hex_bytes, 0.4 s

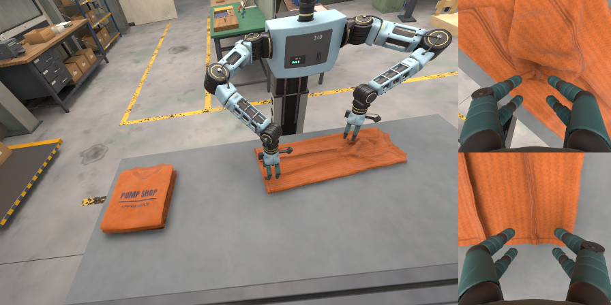R 87 773 617, 0 100 0, 11 0 -99, 59, tips 19 -38 131, 19 38 131, -19 38 131, -19 -37 131. L 498 760 794, 0 100 0, -54 0 -84, 38, tips 19 28 131, 19 -27 131, -19 -27 131, -19 28 131. Base. Camera 1635, -10 71 70, 99 13 0

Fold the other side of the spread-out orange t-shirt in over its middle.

80080080080080080077C80080080080080080080080080080080080081C81A930800800800A7B800800800800800800800800800800800800800800800
